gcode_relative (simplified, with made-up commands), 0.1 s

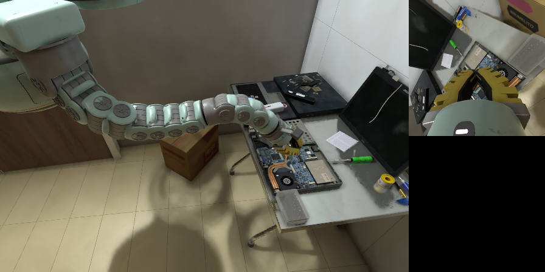R 740 361 170, 59 39 -71, 10 -90 -42, 0. Camera 846 -187 707, -48 55 -69, 79 61 -6

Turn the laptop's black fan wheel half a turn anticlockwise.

G91 G1 X0.2 Y-0.2 Z-9.0
